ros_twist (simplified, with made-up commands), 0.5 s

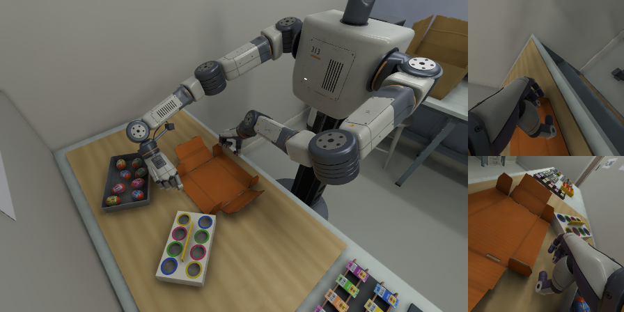R 658 -133 39, -9 6 -99, -6 100 7, 27, tips 16 17 107, 16 76 107, 6 43 74, -10 40 66, -21 39 59. L 395 -155 39, 24 2 -97, -7 100 0, 28, tips 16 -17 106, 16 -76 107, 6 -43 74, -10 -40 66, -22 -39 59. Base. Camera 790 381 688, -43 -55 -71, -80 60 2

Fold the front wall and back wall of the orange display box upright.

right_twist: {linear: {x: 0.000, y: 0.001, z: -0.012}, angular: {x: 0.00, y: 0.00, z: 0.00}}
right_gripper: {position: 0.028}
right_thumb: {thumb_x: 0.000, thumb_y: 0.000, thumb_z: 0.000}
right_index: {index_x: 0.000, index_y: 0.000, index_z: 0.000}
right_middle: {middle_x: 0.000, middle_y: 0.000, middle_z: 0.000}
right_ring: {ring_x: 0.000, ring_y: 0.000, ring_z: 0.000}
right_little: {little_x: 0.000, little_y: 0.000, little_z: 0.000}
left_twist: {linear: {x: 0.001, y: 0.000, z: -0.012}, angular: {x: 0.00, y: 0.00, z: 0.00}}
left_gripper: {position: 0.027}
left_thumb: {thumb_x: 0.000, thumb_y: 0.000, thumb_z: 0.000}
left_index: {index_x: 0.000, index_y: 0.000, index_z: 0.000}
left_middle: {middle_x: 0.000, middle_y: 0.000, middle_z: 0.000}
left_ring: {ring_x: 0.000, ring_y: 0.000, ring_z: 0.000}
left_little: {little_x: 0.000, little_y: 0.000, little_z: 0.000}
cmd_vel: {linear: {x: 0.000, y: 0.000}, angular: {z: 0.000}}
